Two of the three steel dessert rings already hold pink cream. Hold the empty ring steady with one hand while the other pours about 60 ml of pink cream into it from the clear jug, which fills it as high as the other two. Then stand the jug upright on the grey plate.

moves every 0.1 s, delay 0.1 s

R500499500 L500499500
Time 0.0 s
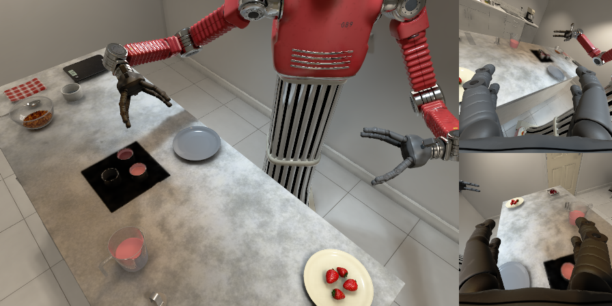C547 R434656445553534423416517449126t518426647i518574647m482574647r482426647e457653549 L603662402402519500492460591126t518574647i518426647m482426647r482574647e680670479

R495502500t500504500i500496500m500496500r500504500
R488506500500501500500t500507500i500493500m500493500r500507500
R482509500501504500500t500510500i500490500m500490500r500510500
R478511500503507499500t500510500i500490500m500490500r500510500
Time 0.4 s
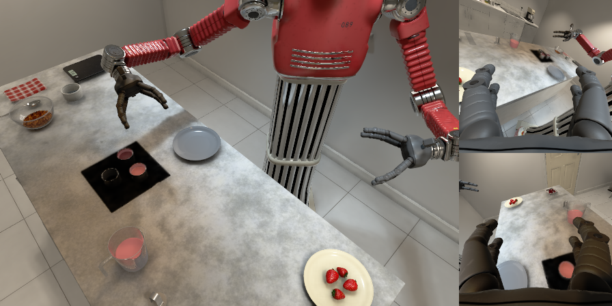C547 R430658444553534422415517450121t518432647i518568647m482568647r482432647e456653548 L603662402402519500492460591126t518574647i518426647m482426647r482574647e680670479

R477512500504510499500t500509500i500490500m500490500r500510500
R478512500504512499500t500507500i500490500m500490500r500510500
R480511500505514499500t500505500i500496500m500496500r500504500
R482509500506516499500t500505500i500496500m500496500r500504500
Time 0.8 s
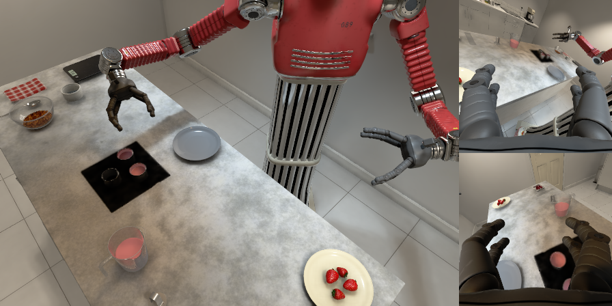C547 R421664444541538417409521464097t518443647i518556647m482556647r482444647e456652548 L603662402402519500492460591126t518574647i518426647m482426647r482574647e680670479

R483509500506517499500t500499500i500494500m500494500r500506500
R484510500506518498500t500510501i500477499m500477499r500523499
R485509499506518498500t500499500i500499500m500499500r500501500
R485508499506518498500t500500499i500503500m500503500r500497500
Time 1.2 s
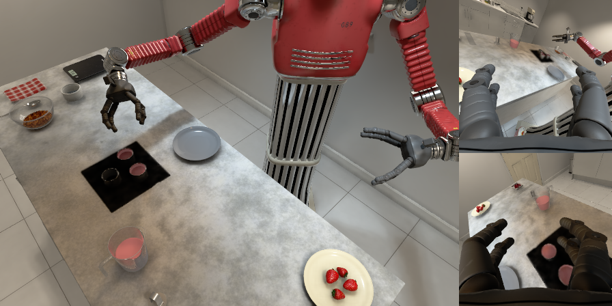C547 R413669444521545413404526491078t518449648i518543647m482543647r482457647e458652551 L603662402402519500492460591126t518574647i518426647m482426647r482574647e680670479

R485509500506518499500t500497499i500511500m500511500r500489500
R485509500506518499500
R486509499506517498500
R486509499507518498500
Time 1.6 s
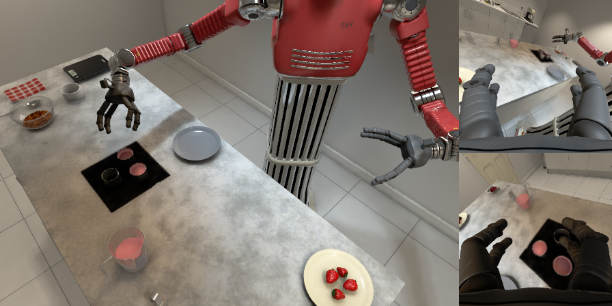C547 R406673443499553415405527518090t518447647i518552647m482552647r482448647e459651555 L603662402402519500492460591126t518574647i518426647m482426647r482574647e680670479

R485509499507518498500
R485509499506518498500
R485510499506518499500
R486509498506517499500
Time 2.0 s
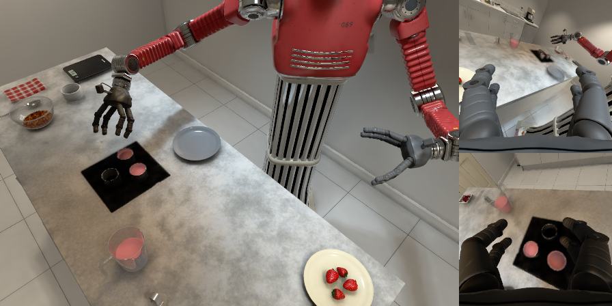C547 R399678443480561423414527544090t518447647i518552647m482552647r482448647e457648556 L603662402402519500492460591126t518574647i518426647m482426647r482574647e680670479

R485509498506518498500
R485510499506518498500
R485510499507518498500
R485509498507518498500
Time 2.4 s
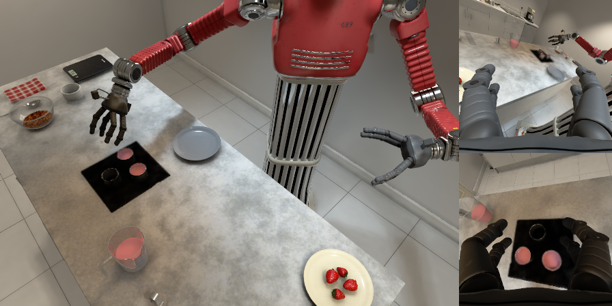C547 R392683442463568437429524567090t518447647i518552647m482552647r482448647e455650551 L603662402402519500492460591126t518574647i518426647m482426647r482574647e680670479

R485510498507518498500
R486511499506518499500
R486511499506518499500
R486510498506517498500
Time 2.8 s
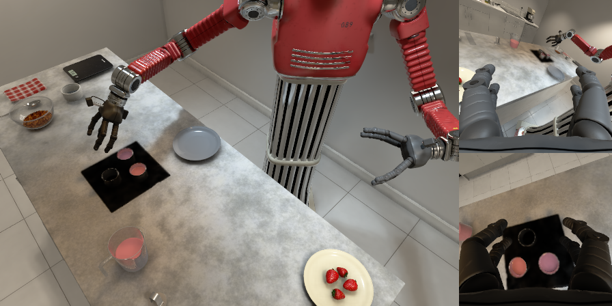C547 R385688442450574455450518585090t518447647i518552647m482552647r482448647e453652542 L603662402402519500492460591126t518574647i518426647m482426647r482574647e680670479

R485510498506517498500
R485511498506517498500e490496472
R485513498507518498500e486489471
R484514498507518498500e484484469
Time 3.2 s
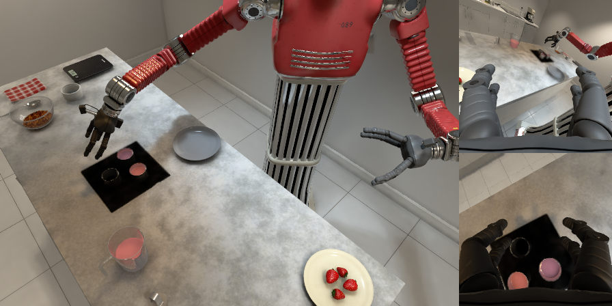C547 R379693441444579476474511596090t518447647i518552647m482552647r482448647e450652530 L603662402402519500492460591126t518574647i518426647m482426647r482574647e680670479

R481517498506517499500e485482467
R478520498506516499500e488483463
R477523498505513499500e492486462 L500499501
R478526498503509499500e497491465
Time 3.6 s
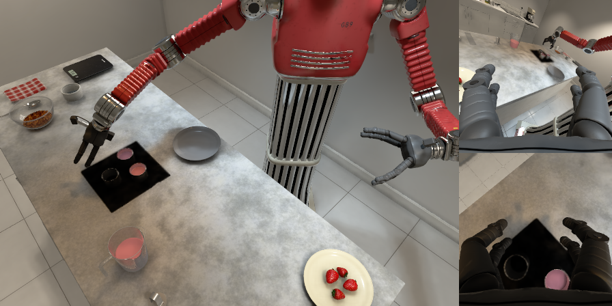C547 R370702441442581498499502600090t518447647i518552647m482552647r482448647e444645516 L603662402402519500492460591126t518574647i518426647m482426647r482574647e680670479

R482527500501505499500e501496472
R486526500e503499476
R491522500e503500482
R495518500e502499487
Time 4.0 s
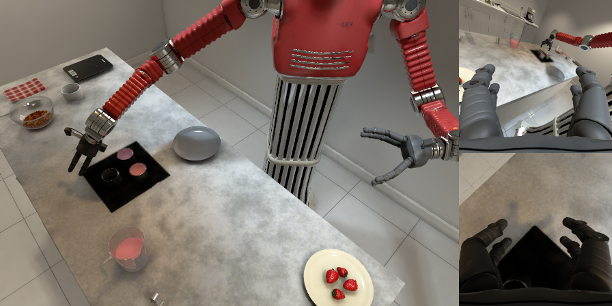C547 R362713441443582503505500600090t518447647i518552647m482552647r482448647e444642503 L603662402402519500492460591126t518574647i518426647m482426647r482574647e680670479

R498511501e501500492
R499504501e501500497
hold
hold
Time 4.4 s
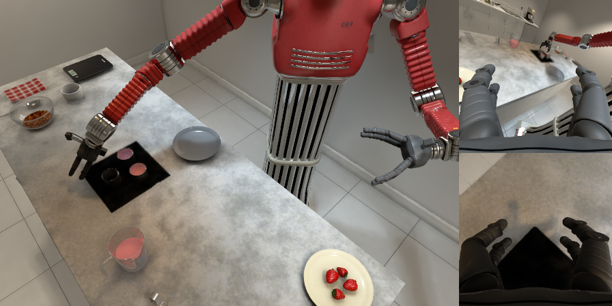C547 R361718441443582503505500600090t518447647i518552647m482552647r482448647e444642499 L603662402402519500492460591126t518574647i518426647m482426647r482574647e680670479

hold
hold
hold
R500497501
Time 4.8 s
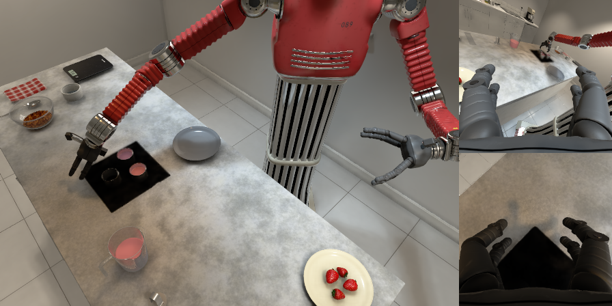C547 R362718441443582503505500600090t518447647i518552647m482552647r482448647e444642499 L603662402402519500492460591126t518574647i518426647m482426647r482574647e680670479

hold
hold
hold
R500503501
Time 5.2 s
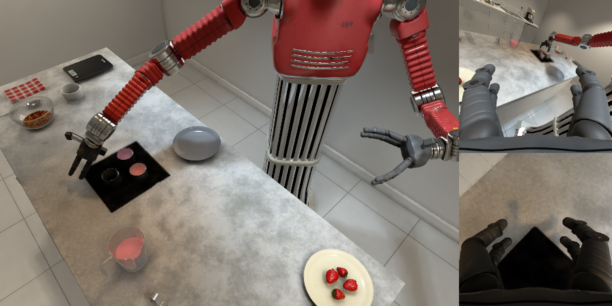C547 R361717441443582503505500600090t518447647i518552647m482552647r482448647e444642499 L603662402402519500492460591126t518574647i518426647m482426647r482574647e680670479

R500506501
R501509500e502500494
R501510500e501500492
R500509500e502501492
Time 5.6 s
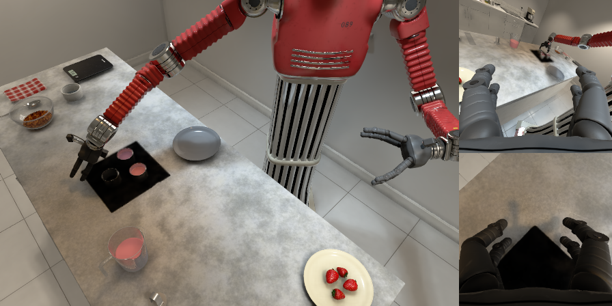C547 R362720441443582503505500600090t518447647i518552647m482552647r482448647e445642498 L603662402402519500492460591126t518574647i518426647m482426647r482574647e680670479

R500508500e503502492
R500506501e502501494
R501505501e501500496
R505503501
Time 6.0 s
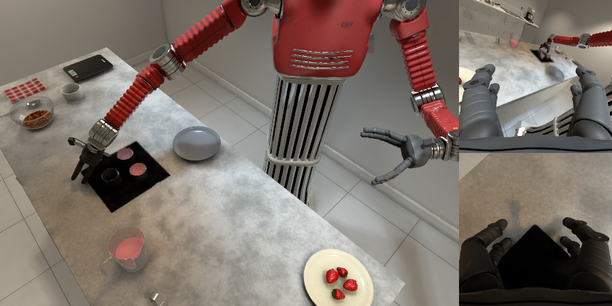C547 R362724440443582503505500600090t518447647i518552647m482553647r482448647e446642495 L603662402402519500492460591126t518574647i518426647m482426647r482574647e680670479

R509503500
R508503500
R504503501
hold
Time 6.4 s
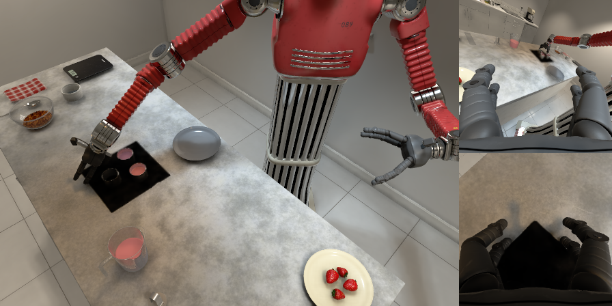C547 R364724440442582503505500600090t518447647i518552647m482553647r482447647e445642497 L603662402402519500492460591126t518574647i518426647m482426647r482574647e680670479

hold
R509503499
R516503496
R520503494
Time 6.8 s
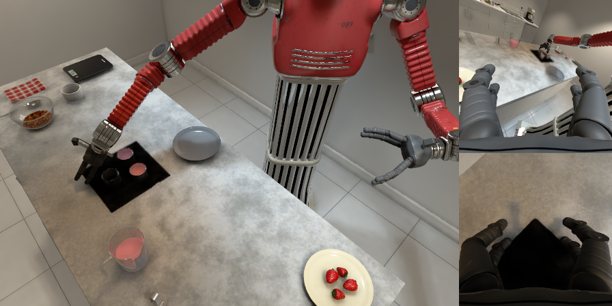C547 R366724440442582503505500600090t518447647i518552647m482554647r482447647e445642498 L603662402402519500492460591126t518574647i518426647m482426647r482574647e680670479

R520503493m500498500
R523503491m500496500r500501500
R524503490m500495500
R526503488
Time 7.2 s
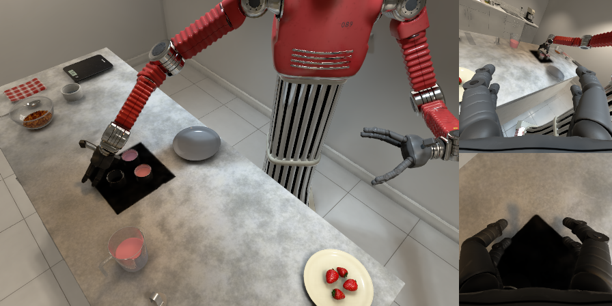C547 R373724437442582503505500600090t518447647i518552647m482557646r482447647e444642500 L603662402402519500492460591126t518574647i518426647m482426647r482574647e680670479

R528503486m500494501
R531503484m500493501
R533503484m500492501
R535503483e503503493
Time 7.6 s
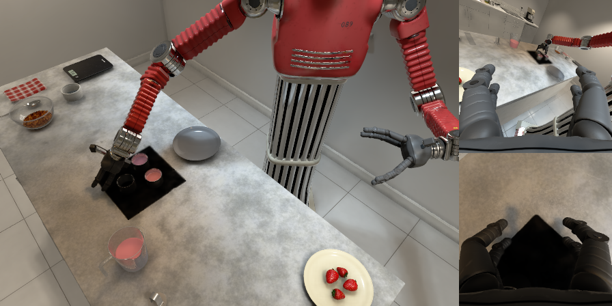C547 R384724432442582503504500600090t518447647i518552647m482556646r482447647e445643501 L603662402402519500492460591126t518574647i518426647m482426647r482574647e680670479

R538503482m500491501e504504492
R539503482r500501500e505505490
R542503481m500490501e505504488
R543503481
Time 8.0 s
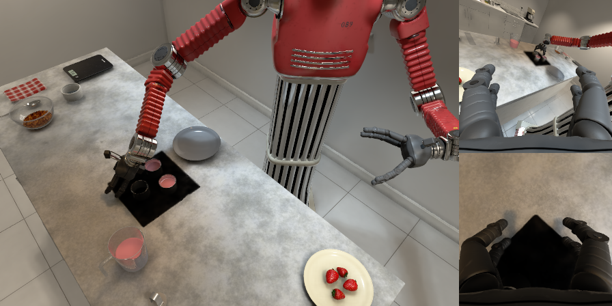C547 R398724425442582503504499600090t518447647i518552647m482555646r482446646e446644498 L603662402402519500492460591126t518574647i518426647m482426647r482574647e680670479

R543503481m500490501r500502500e508507485
R544503481e509505483
R544503481m500490501r500503500e511507483
R545503481e511506482
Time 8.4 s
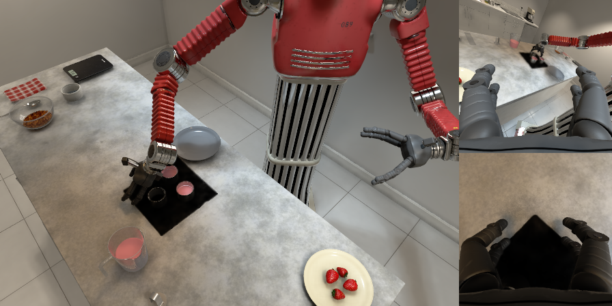C547 R415724417442582503504499600090t518447647i518552647m482554646r482445646e448645492 L603661402402519500492460591126t518574647i518426647m482426647r482574647e680670479

R544503482m500490501r500504501e511506481
R544503482e512504479
R544503483m500490501r500505501e513504479
R545503483e514503478
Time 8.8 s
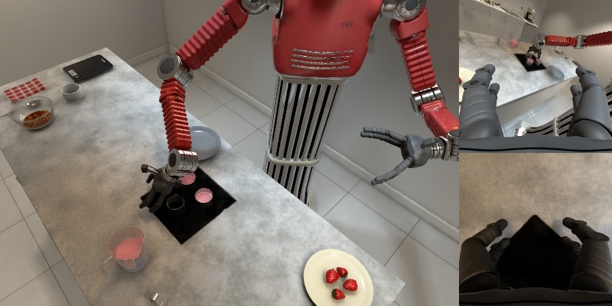C547 R432724410442582503505499600090t518447647i518552647m482554646r482445646e453647485 L603661402402519500492460591126t518574647i518426647m482426647r482574647e680670479

R545503484m500490501r500506501e516504477
R545503484e517502476
R544503484r500507501e518503476
R545503484m500489501e520502475
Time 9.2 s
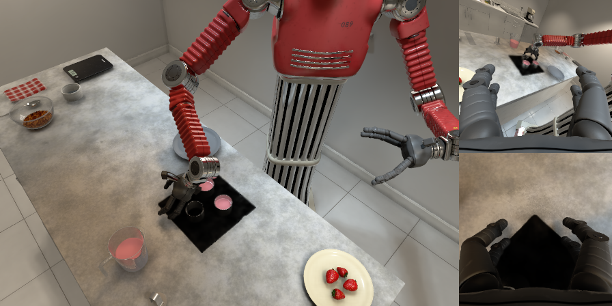C547 R449724403442582503505499600090t518447647i518552647m482554646r482445646e458647476 L603661402402519500492460591126t518574647i518426647m482426647r482574647e680670479

R545503485r500507501e521502475
R544503485e522500475
R542503486r500508501e523500476
R539503487e523498477
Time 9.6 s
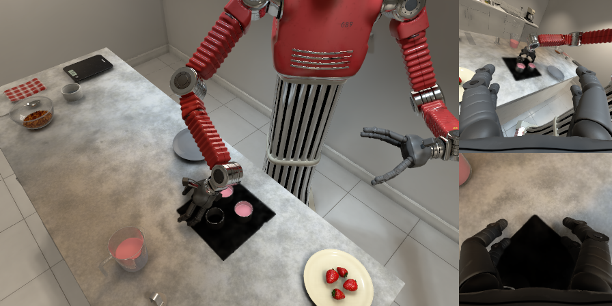C547 R466724397442582503505499600090t518447647i518552647m482554647r482445646e466647465 L603662402402519500492460591126t518574647i518426647m482426647r482574647e680670479

R537503488e523499479
R535503489m500488501r500508501
R533503490e522501484
R531503491r500509501e521498484
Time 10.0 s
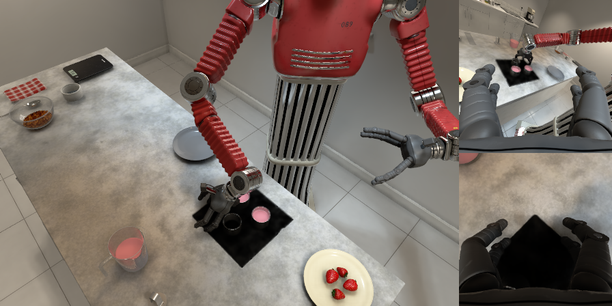C547 R480724392442582503505499600090t518447647i518552647m482554647r482446647e475646457 L603662402402519500492460591126t518574647i518426647m482426647r482574647e680670479

R529503492e520499486
R526503493
R524503493m500487501
R521503494
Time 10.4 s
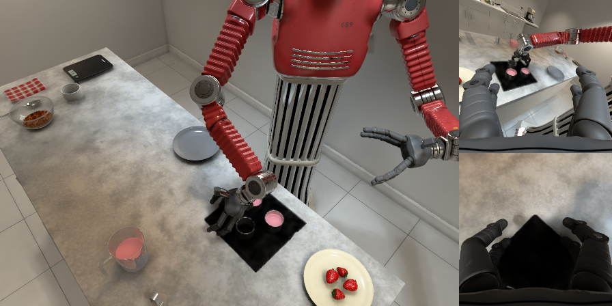C547 R490724388442582503505500600090t518447647i518552647m482554647r482446647e482645451 L603662402402519500492460591126t518574647i518426647m482426647r482574647e680670479

R519503496
R518503496r500509500
R516503496
R508500498
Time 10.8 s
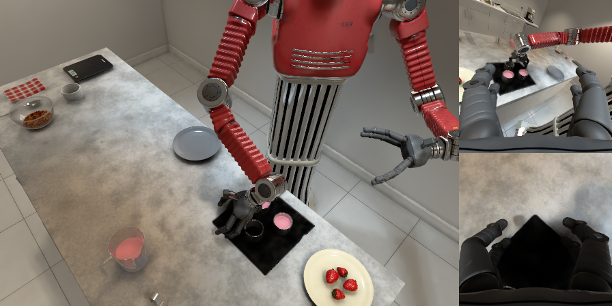C547 R496724386442582503505500600090t518447647i518552647m482554647r482447647e488645449 L603661402402519500492460591126t518574647i518426647m482426647r482574647e680670479

R500496500m500486501
R493489501m500487500r500508501
R491482501e485486498
R492475502m500503500r500497500
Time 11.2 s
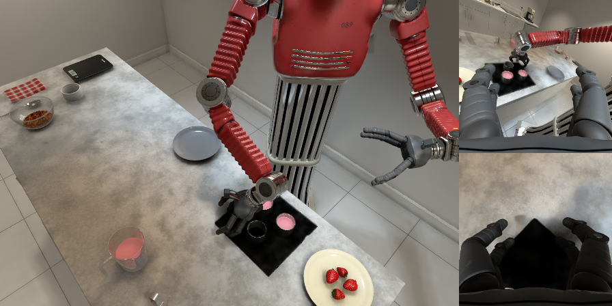C547 R496721385443582503505500600090t518447647i518552647m482542647r482454647e488644448 L603662402402519500492460591126t518574647i518426647m482426647r482574647e680670479

R493472502m500510500r500493500
R496480501m500511500
Rr500495500
hold
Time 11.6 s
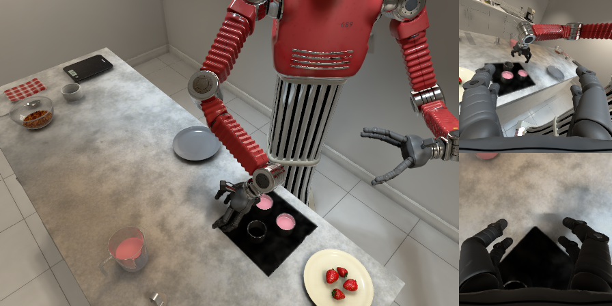C547 R494712386443582503505500600090t518447647i518552647m482551647r482449647e482639448 L603662402402519500492460591126t518574647i518426647m482426647r482574647e680670479

R500499501
Ri500501500m500502500 Lt500498500i500502500m500502500r500498500
R497496502500496500500t500496500i500505500m500505500r500496500 Lt500495500i500505500m500505500r500495500
R495493503500492500500t500493500i500508500m500508500r500492500 Lt500492500i500508500m500508500r500492500
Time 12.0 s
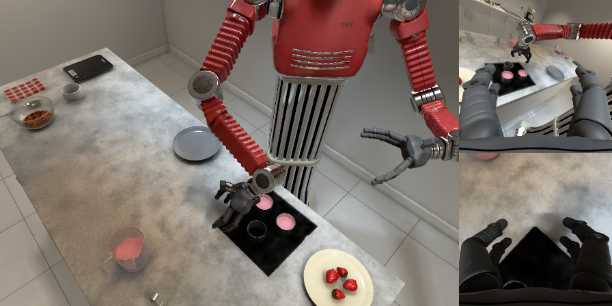C547 R493712386443582503504500600090t518447647i518553647m482553647r482447647e482638448 L603662402402519500492460591126t518573647i518427647m482427647r482573647e680670479

R493491503500489499500t500490500i500510500m500510500r500489500 Lt500490500i500510500m500510500r500490500
R492490504500487499500t500489500i500511500m500511500r500489500 Lt500490500i500511500m500511500r500489500
R490489505500485499500t500491500i500511499m500511499r500489499 Lt500492500i500511500m500511500r500489500
R488488505500483499500t500493499 Lt500494500i500504500m500504500r500496500
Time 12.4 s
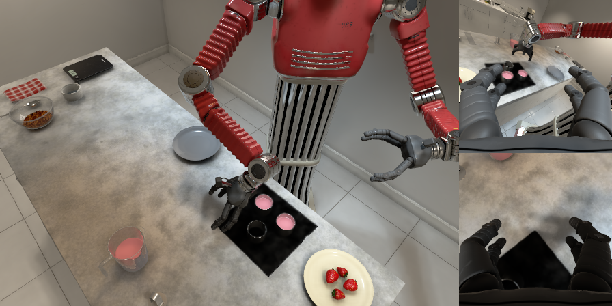C547 R490709387444583493487500599115t518434647i518565647m482565647r482435647e474636451 L603662402402519500492460591105t518561647i518440647m482440647r482560647e680670479

R485488506501482499500t500496500 Li500499500m500499500r500501500
R485489507501481499500i500502500m500502500r500498500 Lt500498501i500512501m500512501r500488501
R485490507500481499500 Lt500504500i500501500m500501500r500499500
R484491506500481499500 Lt500501499i500501499m500501499r500499499
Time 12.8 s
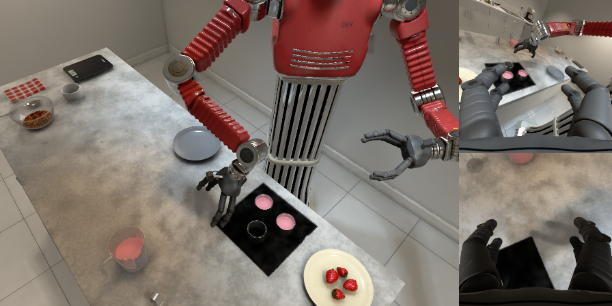C547 R485704388449583479461500592126t518429647i518571646m482571646r482429646e463631457 L603662402402519500492460591093t518556647i518447647m482447647r482553647e680670479

R483492506501482499500 Lt500497500i500502500m500502500r500498500
R483492506501482499500 Lt500485500i500520499m500520499r500480499
R483493506500481499500 Lt500498500i500499500m500499500r500501500
R483493506500481499500
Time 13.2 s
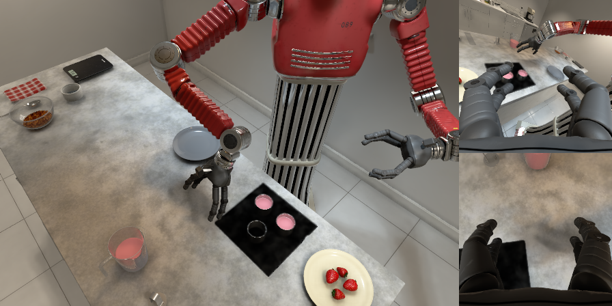C547 R478701390458584466437499578126t518429647i518571646m482571647r482429647e452626467 L603662402402519500492460591077t518549647i518456647m482456647r482544647e680670479

R483494506500481500500
R482494506500481500500
R482495506500481500500
R482495505500481500500
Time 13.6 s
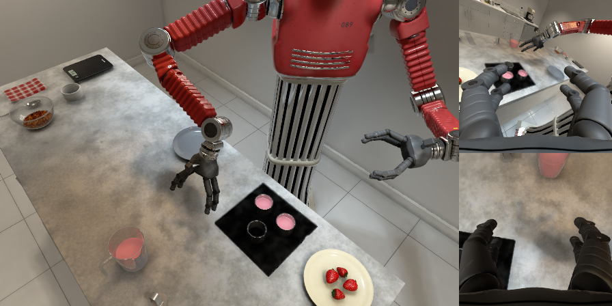C547 R470699392469584456418500557126t518429647i518571647m482571647r482429647e443620478 L603662402402519500492460591093t518555647i518446647m482446647r482554647e680670479

R481496505499481500500
R482496504499481500500 L499499500
R481497504499481500500 L493502499
R481497503498481500500 L486506497500499499500
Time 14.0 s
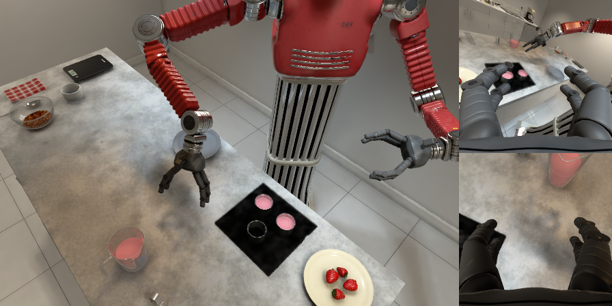C547 R463698394483584448405500532126t518429647i518571647m482571647r482429647e437615488 L602662402402519500492460591093t518555647i518446647m482446647r482554647e680670479

R480498503498481500500 L479509496500499498500
R481499503498481500500 L475510495499498496500
R481499502497482500500 L471512494499496494500
R482500501496482500500 L468514493499495491500
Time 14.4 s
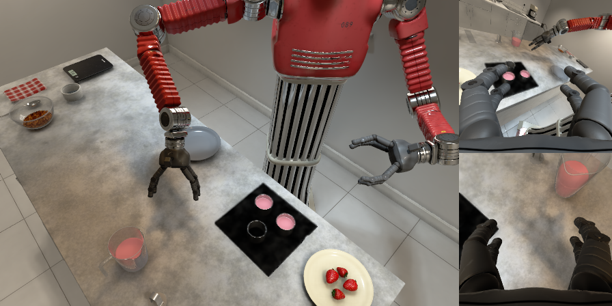C547 R455698394498582443400500504126t518429647i518571647m482571647r482429647e434611496 L593666400403523498489461591093t518555647i518446647m482446647r482554647e676671477

R485500500495484500500 L471512494499495491500
R486501499495487500500e499495501 L476510495499494491500
R489500498495489499500 L480509496499494491500
R491500498494492499500 L481508496499495492500
